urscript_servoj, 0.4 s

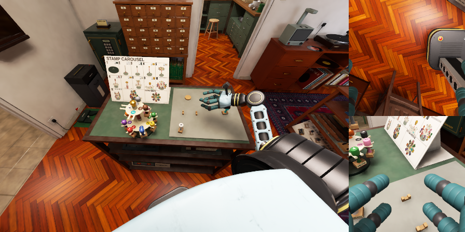R joints -16 24 39 115 86 -74 35, 448 -370 187, 74 54 -40, 59 -81 0, 36, tips 19 -26 131, 19 26 131, -19 26 131, -19 -26 131. L joints 37 129 -21 113 -53 97 -85, 292 449 399, 0 0 -100, 0 -100 0, 112, tips 19 66 131, 19 -66 131, -19 -66 131, -19 66 131. Torso joints 749. Base. Head -26 52. Camera 118 -32 621, 55 -27 -79, -44 -90 0
servoj([-0.2745, 0.4114, 0.6869, 1.9994, 1.5014, -1.2973, 0.6102]) # right
rq_move(172) # right
set_thumb([0.019, -0.026, 0.131]) # right
set_index([0.019, 0.026, 0.131]) # right
set_middle([-0.019, 0.026, 0.131]) # right
set_ring([-0.019, -0.026, 0.131]) # right
servoj([0.6464, 2.2587, -0.3630, 1.9694, -0.9224, 1.6953, -1.4803]) # left
rq_move(0) # left
set_thumb([0.019, 0.066, 0.131]) # left
set_index([0.019, -0.066, 0.131]) # left
set_middle([-0.019, -0.066, 0.131]) # left
set_ring([-0.019, 0.066, 0.131]) # left
set_torso([0.749])
set_base([0.000, 0.000, 0.0000])
set_head([-0.4512, 0.9158])

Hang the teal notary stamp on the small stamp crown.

servoj([-0.2920, 0.3304, 0.9154, 1.7638, 1.5743, -1.2078, 0.4062]) # right
set_index([0.019, 0.027, 0.131]) # right
set_middle([-0.019, 0.027, 0.131]) # right
set_ring([-0.019, -0.027, 0.131]) # right
servoj([0.6460, 2.2593, -0.3623, 1.9704, -0.9229, 1.6949, -1.4797]) # left
set_base([0.000, 0.000, -0.0002])
